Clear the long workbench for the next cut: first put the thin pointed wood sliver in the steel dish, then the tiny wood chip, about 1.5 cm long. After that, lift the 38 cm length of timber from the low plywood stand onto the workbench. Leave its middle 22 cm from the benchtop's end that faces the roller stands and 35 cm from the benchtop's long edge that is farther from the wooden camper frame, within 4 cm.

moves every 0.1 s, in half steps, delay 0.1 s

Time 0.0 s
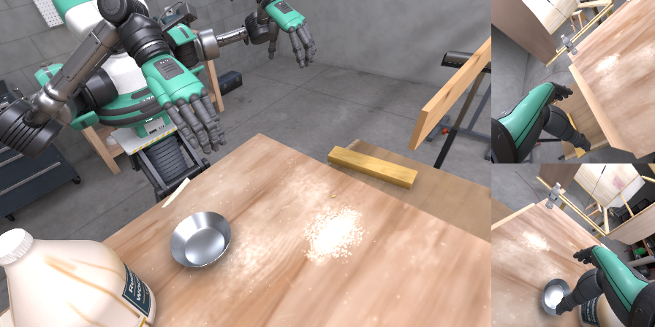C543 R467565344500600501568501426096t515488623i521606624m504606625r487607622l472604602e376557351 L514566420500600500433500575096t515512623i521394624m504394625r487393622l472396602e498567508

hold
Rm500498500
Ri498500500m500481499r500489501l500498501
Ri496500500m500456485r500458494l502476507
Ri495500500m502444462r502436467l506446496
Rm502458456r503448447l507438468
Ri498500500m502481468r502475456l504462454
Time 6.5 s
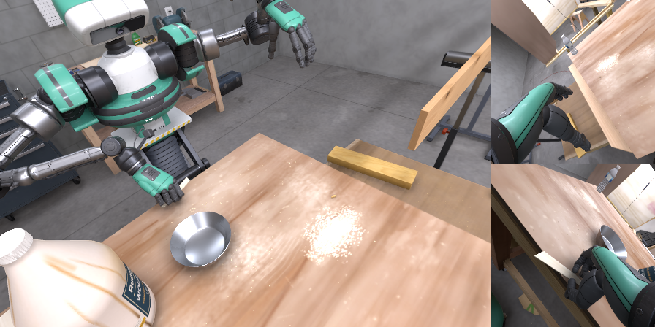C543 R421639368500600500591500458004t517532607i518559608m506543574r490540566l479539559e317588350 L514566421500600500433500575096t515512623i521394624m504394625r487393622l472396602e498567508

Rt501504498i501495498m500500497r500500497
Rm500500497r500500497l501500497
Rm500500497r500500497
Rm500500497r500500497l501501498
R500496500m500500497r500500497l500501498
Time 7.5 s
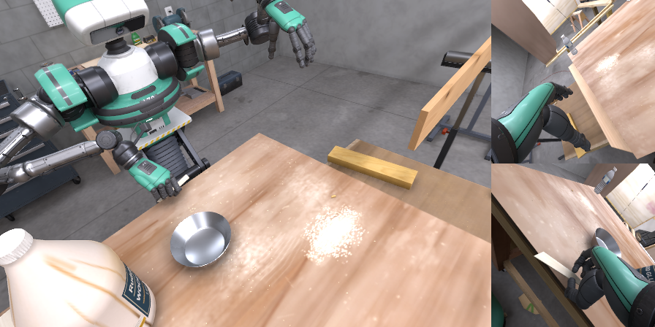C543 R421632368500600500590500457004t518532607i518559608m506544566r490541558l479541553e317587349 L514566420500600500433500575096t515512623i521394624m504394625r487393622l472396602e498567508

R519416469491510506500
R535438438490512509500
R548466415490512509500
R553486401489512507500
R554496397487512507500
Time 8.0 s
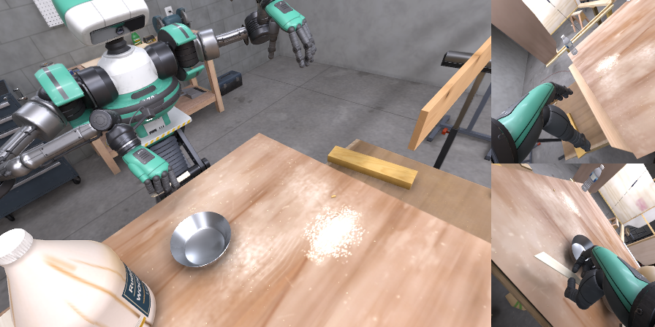C543 R430617351493599491586501448005t518532607i518559608m506545565r490541558l478542552e331584345 L514566420500600500433500575096t515512623i521394624m504394625r487393622l472396602e498567508

R554502397487512507500
R554502399487512505500
R551504404487512505500
R546512415489510505500
R537526432493506504500
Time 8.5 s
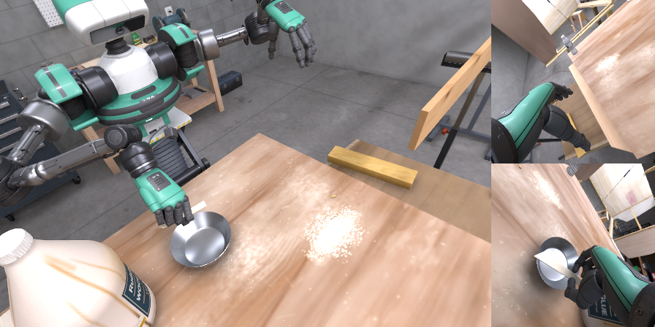C543 R443618327486598483580501440005t518532607i518559608m506545565r490541558l478542552e346584343 L514566420500600500433500575096t515512623i521394624m504394625r487393622l472396602e498567508

R527542449494504501500
R514550470
R505546485
R501536494
R500524500
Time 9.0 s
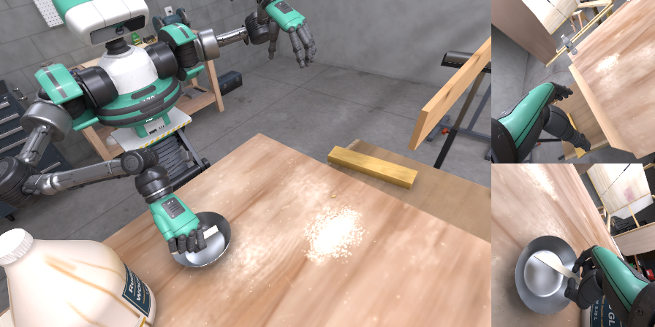C543 R447628319485597482579501438005t518532607i518559608m506545565r490541558l478542552e350587344 L514566420500600500433500575096t515512623i521394624m504394625r487393622l472396602e498567508

R500512502
hold
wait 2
Lm500503500
Li498500500m500520498r500513502l500503502
Li496500500m500547483r500546492l502524507
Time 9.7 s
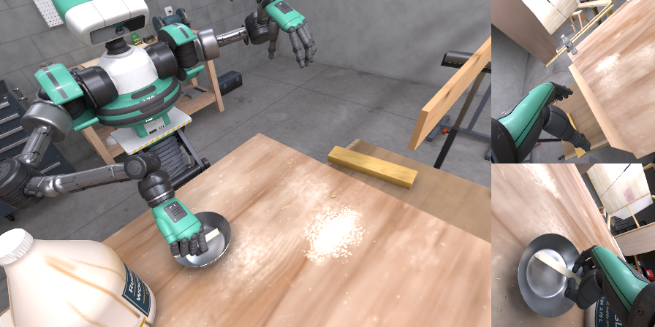C543 R447630319485597481579500438005t518532607i518559608m506545565r490541558l478542552e350588344 L514566420500600500433500575096t515512623i521394624m504400625r488396622l472396603e498567508

Li495500500m502556459r502561468l506556494
Lm502540454r503550450l507561465
Li498500500m502516467r502522454l505538452
Lr501505475
Lm500500496r500500491l500499486
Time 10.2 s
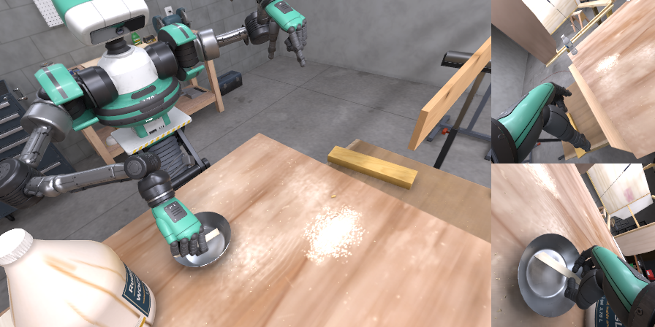C543 R447630319485597481579500438005t518532607i518559608m506545565r490541558l478542552e350588344 L514566420500600500433500575072t515512623i516395624m506456576r490460569l479462564e498567508

Rt499503498r500501500 Lt500499500i500501500r500500497l500499496
R500500500t499501499i500498499 L504508491500502500500t500494501i500507501m500500499
Rt500499500i500501500r500499500 L509520475500506500500t500488501i500511501
R500490498r500499500 L515534458500510500500t500486501i499514498
R500478498t501498500i500502500 L518544446500512500500t500487496i500514492
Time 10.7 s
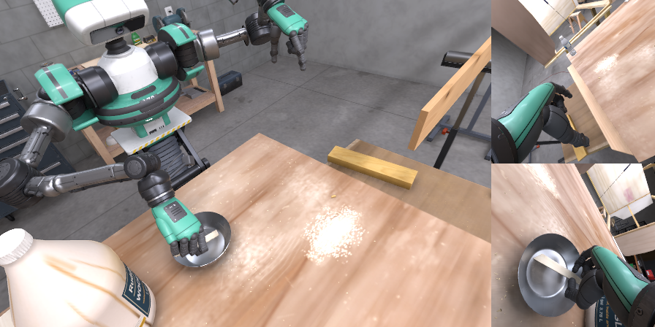C543 R447629319485597481579500438006t518532607i518559608m506545565r490541558l478542552e350588344 L516570416500600500436500577055t515501624i515407625m506456574r490460566l478461560e499569506

R501460498t500496500i499505500m500499503r500500502l500499501 L522556435500514500500t500488489i500514484
R502446500t500498500m500499505r500498503l500500503 L526562428500514500500t500488483i501511485
R505430495501502494500m500500506r500499506l500499504 L527566422500516498500t500491486i501510491
R509416486503502485500m500500506 L529568421500516498500t501489492i502510497
R516410474504504481500m500500502 L526566420500518498500t501489497i501511500
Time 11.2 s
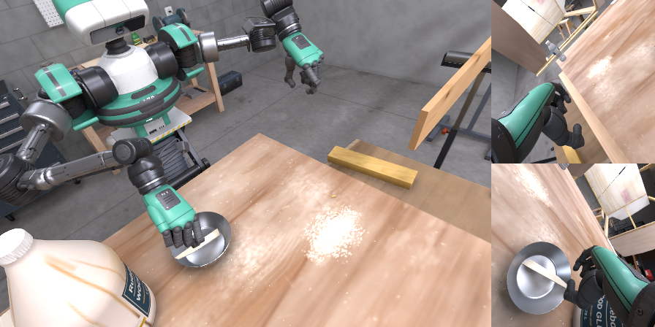C543 R449614318490598482578497438010t518529607i517565608m506544571r490539563l478540556e350583343 L523586398500600501447499585027t516483607i517427608m506456574r490460566l478461560e501574494

R525410465503504479500m500500502r500500502l500500502 L526566420498518500500t501490499i500505500
R532414462503504477500m500500502r500500502 L528568419498516499500t501491500i500505500e497516441
R534420461503504477500m500500502 L531568421500516498500t500501500i500503499l501500499
R528428463503504479500r500501501l500500501 L529566421500518498500t499506500i500501500
R523440468502502481500 L527568422498518500500t500501500i500502500
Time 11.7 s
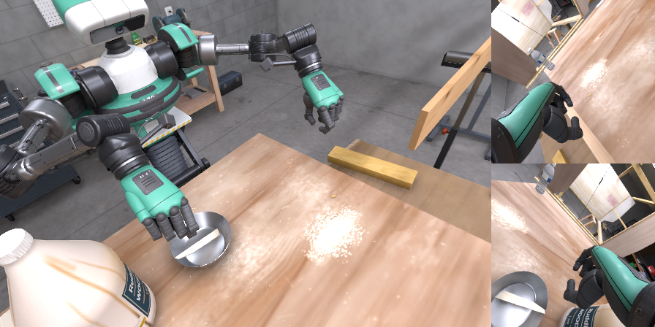C543 R457593308508599485574485434010t518529607i517565608m506544574r490540565l478540558e355576343 L530603377500600501461499592015t517475607i517435608m506456574r490460566l479461560e500578477

R519452475501502485500 L527568422498516499500t500497500
R514464482500502490500 L525570424500516498500t501496500
R508478490501502494500l501499501 L522576437500516498500t501496500
R503490495 L518582453498516499500t501495498i501506498m500500499r500499498l500500499
L512578471498512499500t500501500i500501500r500500499l500501500
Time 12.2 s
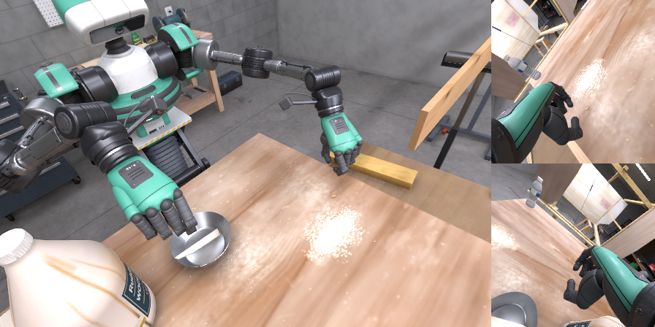C543 R460586304515598486572479433010t518529607i517565608m506544574r490540566l478540559e357574343 L535619361499600501474499596011t517472607i518436608m506456574r490460566l479461559e494582460

L507568484500510498500t500501500i500499500m500500501r500499500
L503552493t500500501m500500501r500500501l500500501
L501540498
L502520500
L500508502
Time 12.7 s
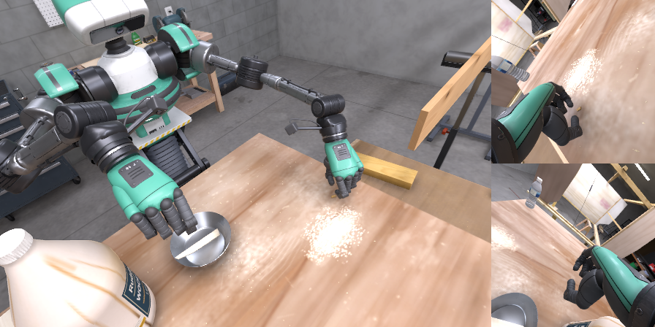C543 R460585304515598486571479433010t518529607i517565608m506544574r490540566l479539559e358574343 L537634357500600501479499598009t518470607i518436608m506457574r490460566l478461560e489586452

hold
hold
hold
L500502498
L499506494
L498508492498500500500
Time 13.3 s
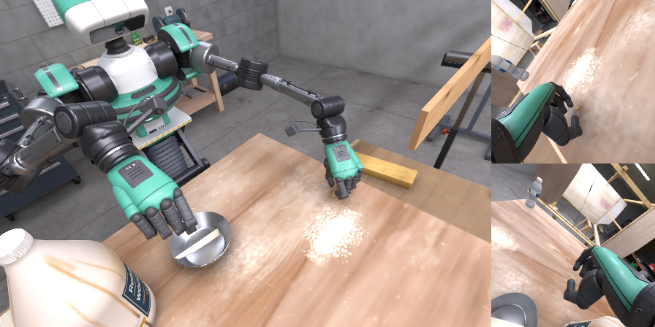C543 R460585304515598486571479433010t518529607i517565608m506544574r490540566l479539559e358574343 L537635357500600501479499598009t518470607i518436608m506457574r490460566l478461560e489587452

L496506493
L496508493
L498508492
L499508494
L499508494
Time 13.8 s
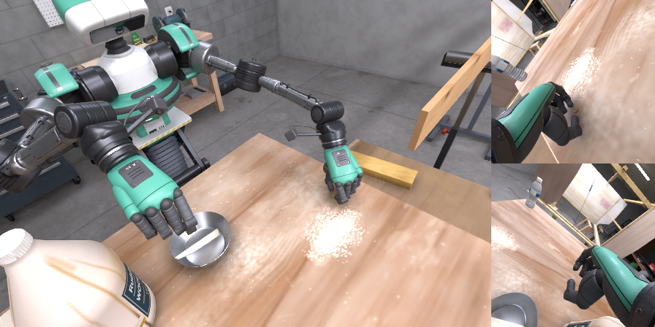C543 R460585304515598486571479433010t518529607i517565608m506544574r490540566l479539559e358574343 L536637355500600500479500598009t518470607i518436608m506457574r490460566l478461560e486587448

L499510496
L500510498
L500512500
L500498500
hold
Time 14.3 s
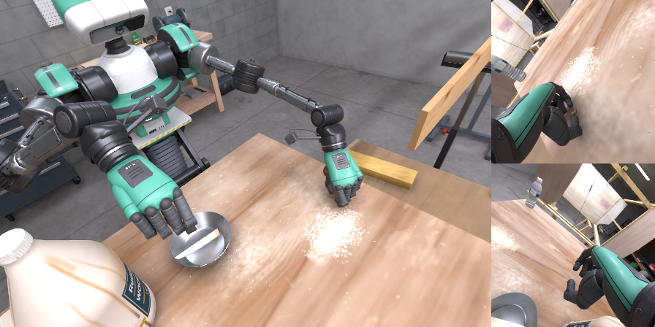C543 R460585304515598486571479433010t518529607i517565608m506544574r490540566l479539559e358574343 L536639354500600499479501598009t517470606i518436607m506457574r490460566l478461560e485587447

hold
hold
hold
hold
Lt500495499i500504500
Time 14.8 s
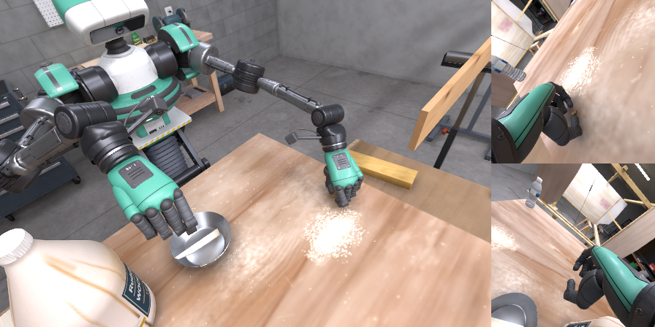C543 R460585304515598486571479433010t518529607i517565608m506544574r490540566l479539559e358574343 L536638354500600500479500598009t518470607i518436608m506457574r490460566l478461560e485587447

Li500505500
Lt500495500
L498500500t500498500i501505500
Li501505500
Lt500499500i501505500
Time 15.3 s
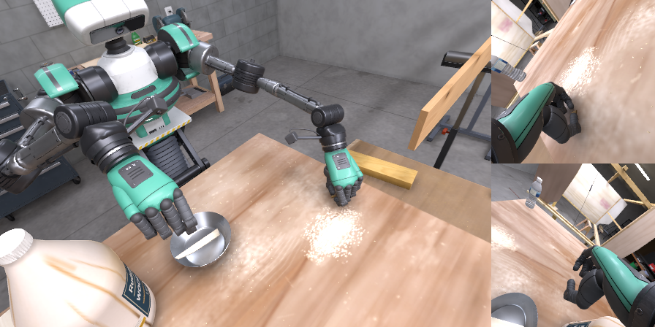C543 R460585304515598486571479433010t518529607i517565608m506544574r490540566l479539559e358574343 L536638354500600500479500598001t518465606i518442608m506457574r490460566l478461560e486587447

Lt500498500i500505500
Lt500497500i500505500
Lt500497500
Lt500501499i500501499
L500502502t501498498i501503498m500500498r500500498l500500498
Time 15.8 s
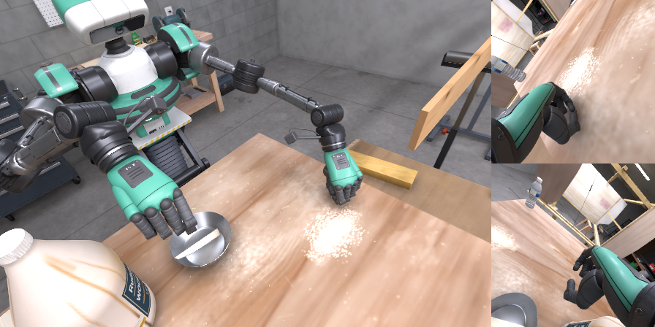C543 R460585304515598486571479433010t518529607i517565608m506544574r490540566l479539559e358574343 L536638354500600500479500598000t517463607i519447608m506457574r490460566l478461560e486587447

Li501503497m500500497r500500497l501500497
L500502500t501496498i501504498m500500497
Lm500500497r500500497l501499497
Lt500496499m500500497r500500497
L500502500m500500497l500500498
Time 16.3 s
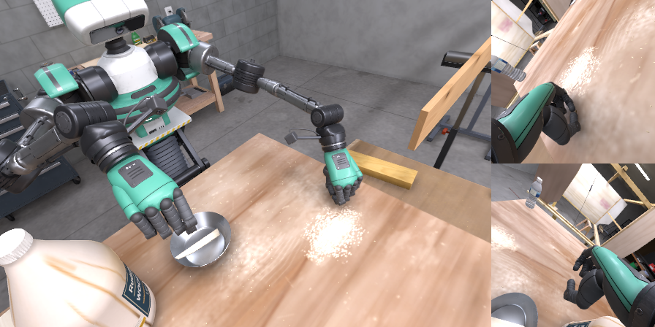C543 R460585304515598486571479433010t518529607i517565608m506544574r490540566l479539559e358574343 L536638354500600500479500598000t518464606i519447608m506457570r490460562l479460556e486587447

Lm500500497r500500497l500500498
hold
Lm500500497r500499498l500499498
hold
hold
L500490500m500499499r500499499l500499499
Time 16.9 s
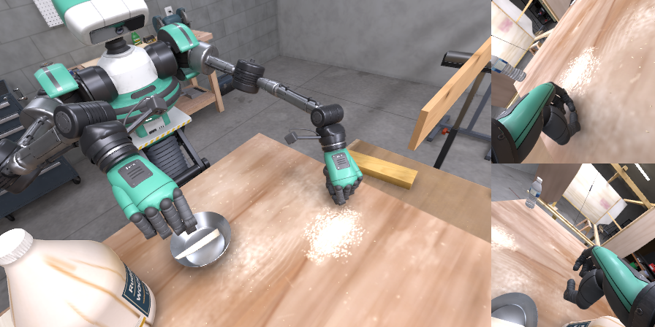C543 R460585304515598486571479433010t518529607i517565608m506544574r490540566l479539559e358574343 L536638354500600500479500598000t518463606i519447608m506456565r490459559l478459553e486587447

L500478500
L500458500
L496444499
L480430494498494499500
L458428489498484499500
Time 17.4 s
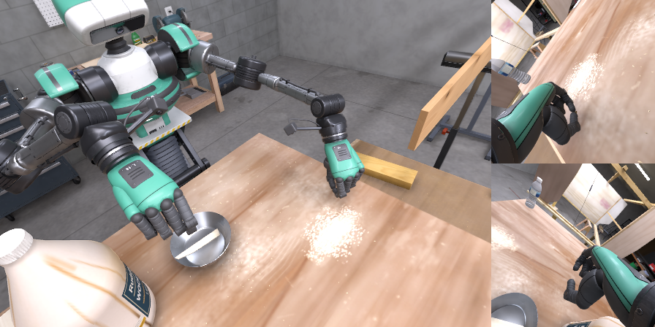C543 R461585304515598486571479433010t518529607i517565608m506544574r490540566l479539559e358574343 L535628354500600499478501598000t518464607i520448608m506456564r490458558l478458552e488584450

L430450481498478499500
L406474475496476499500
L395492471496474499500e506510515
L392496470496472499500e499504502
L392498470496472499500
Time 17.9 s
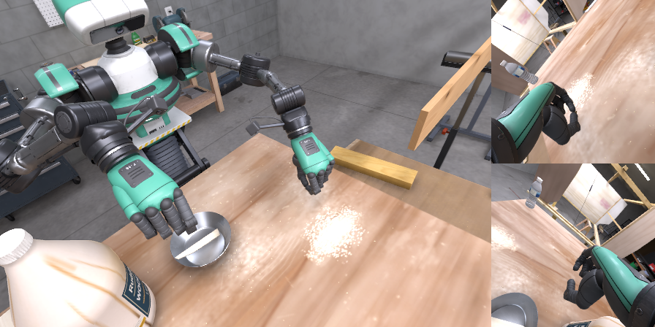C543 R460585304515598486571479433010t518529607i517565608m506544574r490540566l479539559e358574343 L513621348503600497457504590000t518464607i520448607m506456564r490458558l478458552e491586456

L390500470495474497500
L392500470495474497500
L393500472496472499500
L393500472496472499500
L392500470496472499500e454498443
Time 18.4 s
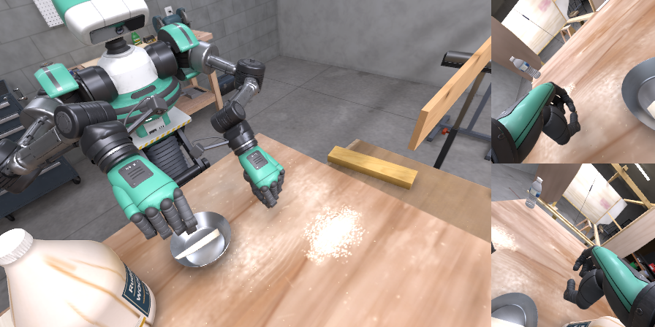C543 R460585304515598486571479433010t518529607i517565608m506544574r490540566l479539559e358574343 L485621340506600493437509577000t518464607i520448607m506456564r490458558l478458552e484588446

L394500469498474499500e447492439
L397498473497474497500t501495497i500502499r500499499e440492438
L404500475497478497500e438496445
L413506477498484499500e442490452
L429520480498492500500e457480465
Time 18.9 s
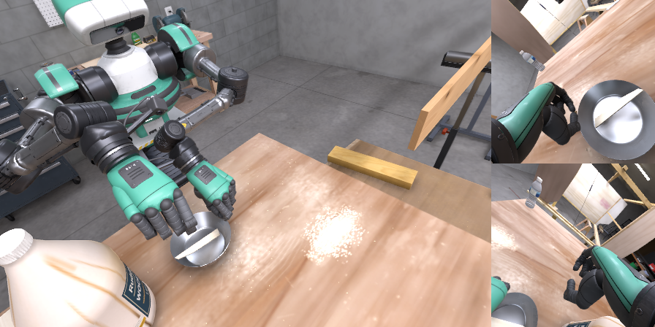C543 R460585304515598486571479433010t518529607i517565608m506544574r490540566l479539559e358574343 L460621333510599492423512562000t518464607i519447608m506456564r490458557l478458552e470586432

L447534486e472476476
L467540491
L483538496
L494532499
L498522500
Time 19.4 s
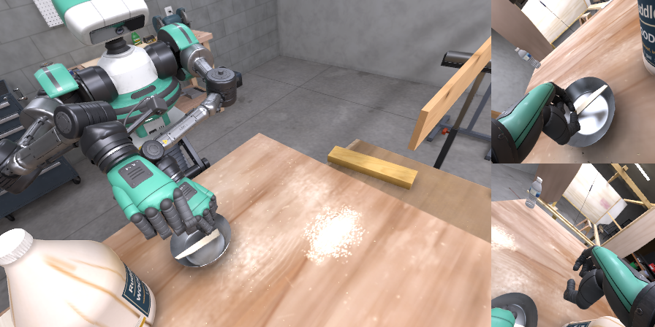C543 R460585304515598486571479433010t518529607i517565608m506544574r490540566l479539559e358574343 L452630331510599492422512561000t518463606i519447608m506456564r490458557l478458552e465585428

L498512500
hold
hold
hold
Lt500498499i500502499
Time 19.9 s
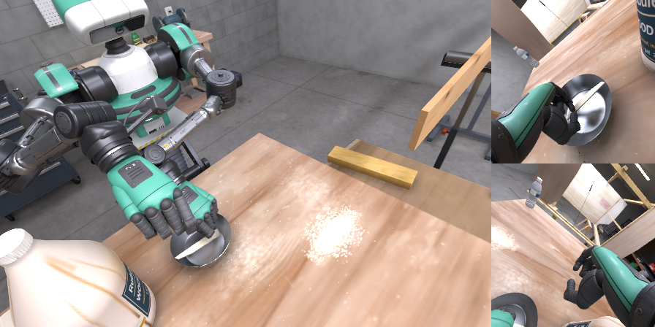C543 R460585304515598486571479433010t518529607i517565608m506544574r490540566l479539559e358574343 L452632331510599492422512561000t518463606i519447608m506456564r490458557l478458552e465586428

Lt500501500i500501500
Li500499500
Lt500502500i500498500
Lt500503500i500495500m500500501r500500501l500500501
Lt500505500i499492500m500502504r500500503
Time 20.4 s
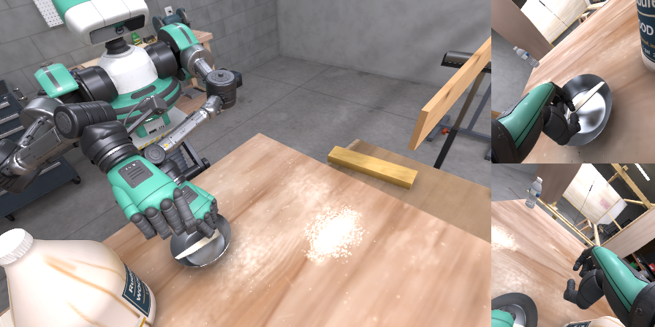C543 R460585304515598486571479433010t518529607i517565608m506544574r490540566l479539559e358574343 L452632331510599492422512561000t518465606i519445608m506456565r490458557l478458552e465586428

Lt500503500m500500506r500501504l501503503
Lm500500506l500501503
Lm500500505r500503504
Lm500500502r500502504l500500502
L500488500m500500502
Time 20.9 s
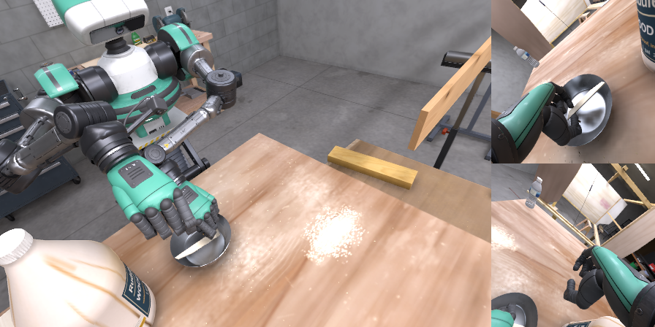C543 R460585304515598486571479433010t518529607i517565608m506544574r490540566l479539559e358574343 L452632331510599492422512561006t518468606i518438608m506457572r490460563l478460556e465586428

L500468500m500500502l500500502
L503442503r500499502l500500502e510464500
L506422509e516440500
L524422523500496500500l501501502
L548438546500490500500
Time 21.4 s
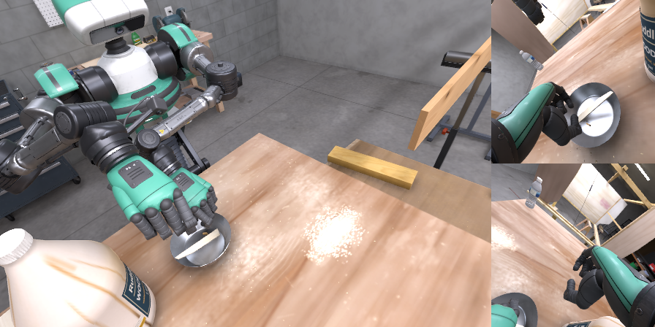C543 R460585304515598486571479433010t518529607i517565608m506544574r490540566l479539559e358574343 L454618333510599492422513561006t518468606i518438608m506457574r490460566l478460559e468577429

L569462568498484500500
L580482578498476500500e567496556
L585496583498470500500e561500558
L583502581498466500500e552504558
L583504581499466502500e549508560
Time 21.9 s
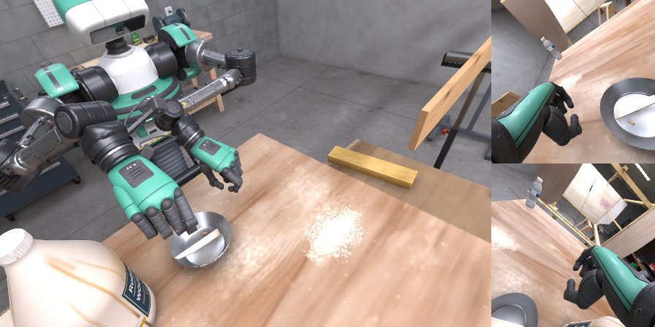C543 R461585304515598486571479433010t518529607i517565608m506544574r490540566l479539559e358574343 L473613352511599492411514543006t518468606i518438608m506457574r490460566l479461559e484576443

L583506581499466502500e545508561
L583508583500468500500e542508564
L583508583500468500500e538506565
L583508583498466500500e534504566
L583512581498466500500
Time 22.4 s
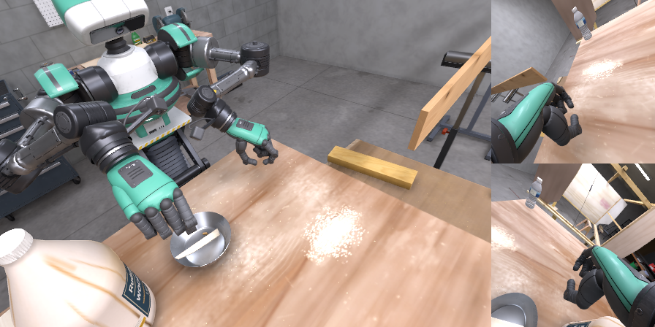C543 R460585304515598486571479433010t518529607i517565608m506544574r490540566l479539559e358574343 L492614371512599493403514518006t518468606i518438608m506457574r490460566l479461559e493577456

L582512579498468500500
L583514581498468500500
L581514582498468500500
L581514582498468500500e513504563
L582516579498468500500e510500561
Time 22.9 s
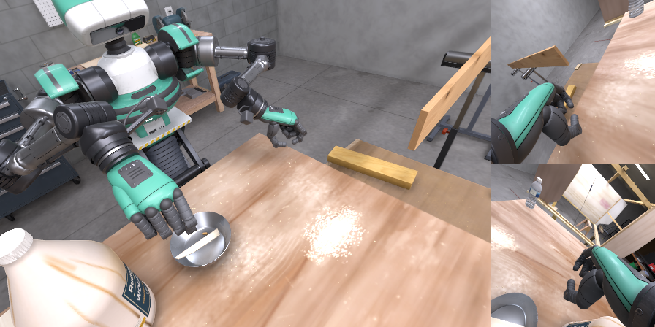C543 R460585304515598486571479433010t518529607i517565608m506544574r490540566l479539559e358574343 L515618394514599494402513486006t518468606i518438608m506457574r490460566l479461559e499580477

L582516579498466500500e507500558
L580520580500466500500e506500550
L580518580498468499500
L580518580498468499500
L583520581498468500500
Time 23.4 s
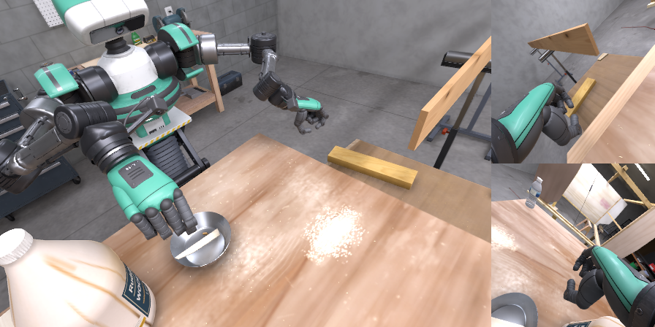C543 R460585304515598486571479433010t518529607i517565608m506544574r490540566l479539559e358574343 L536623414515599496410512458006t518468606i518438608m506457574r490460566l479461559e501580491

L583518581498468500500
L581518582498468500500
L580518580498468499500e498496527
L580518578498468499500
L580518580498468499500
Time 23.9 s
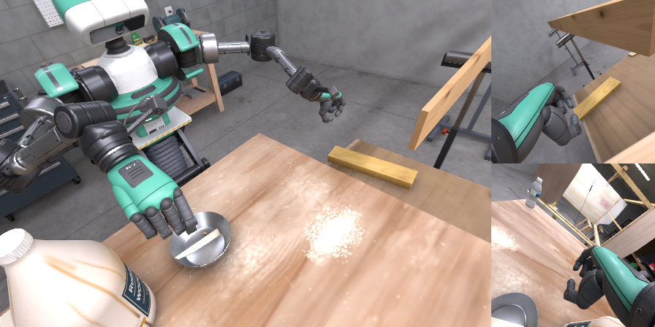C543 R460585304515598486571479433010t518529607i517565608m506544574r490540566l479539559e358574343 L555628433515599498423510436006t518468606i518438608m506457574r490460566l479461559e500581498

L580520580498468500500
L581518582498472500500
L580518580498482499500
L580518580500492498500
L578518578
